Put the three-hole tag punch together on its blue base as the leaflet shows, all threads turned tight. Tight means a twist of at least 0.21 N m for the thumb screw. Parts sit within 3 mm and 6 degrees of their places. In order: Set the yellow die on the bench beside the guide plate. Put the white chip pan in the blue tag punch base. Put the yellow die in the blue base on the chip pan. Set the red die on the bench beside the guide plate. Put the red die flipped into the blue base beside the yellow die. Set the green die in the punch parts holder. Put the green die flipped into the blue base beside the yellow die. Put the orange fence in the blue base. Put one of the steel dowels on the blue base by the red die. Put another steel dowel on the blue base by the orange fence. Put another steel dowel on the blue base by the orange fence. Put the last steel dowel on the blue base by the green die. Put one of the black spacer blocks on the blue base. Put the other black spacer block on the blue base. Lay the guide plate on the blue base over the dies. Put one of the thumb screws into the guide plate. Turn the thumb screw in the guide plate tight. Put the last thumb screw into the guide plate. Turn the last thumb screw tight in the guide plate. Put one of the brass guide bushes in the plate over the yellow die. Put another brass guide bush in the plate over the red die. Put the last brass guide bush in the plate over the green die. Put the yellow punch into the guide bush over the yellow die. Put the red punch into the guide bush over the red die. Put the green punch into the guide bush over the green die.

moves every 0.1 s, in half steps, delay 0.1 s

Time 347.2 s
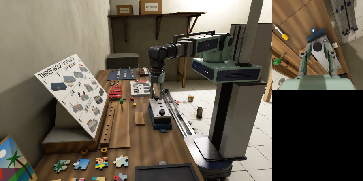C523 R526592443500600500595500469037e546534458

R500500500500334500500
R500500500500334500500
R500500500500332500500
R500500500500334500500
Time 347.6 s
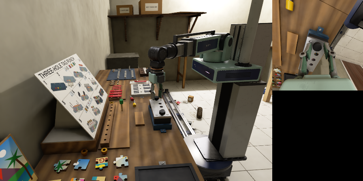C523 R526592443500600500585500553037e547534458

R500500500500334500500
R500500500500334500500
R500500500500334500500
R500500500500332500500
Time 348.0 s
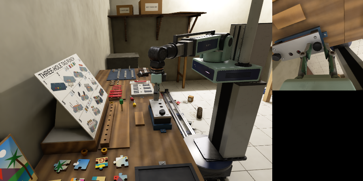C523 R526592443500600500511500599037e547534458

R500500500500332500500
R500500500500332500500
R500500500500334500500
R500500500502334501500
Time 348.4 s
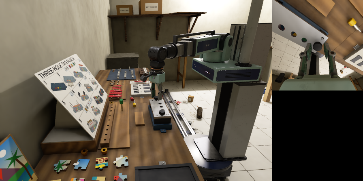C523 R526592443500600500429500570037e547534458

R500500500502334501500
R500500500502334501500
R500500500500334500500
R500500500500334500500
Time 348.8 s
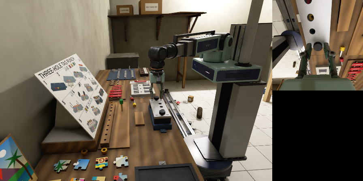C523 R526592443500600500401500488037e547534458

R500500500500332500500
R500500500500332500500
R500500500500332500500
R500500500500334500500
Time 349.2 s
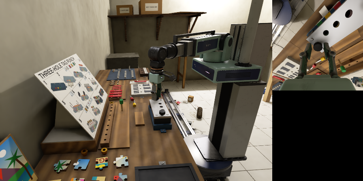C523 R526592443500600500448500415037e547534458

R500500500500342500479
R500500500500384500500
R500500500500432500500
hold
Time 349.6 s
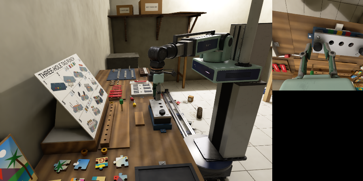C523 R526592443500600500528500404036e547534458

hold
hold
R500502500500508500490
R500502500500548500500
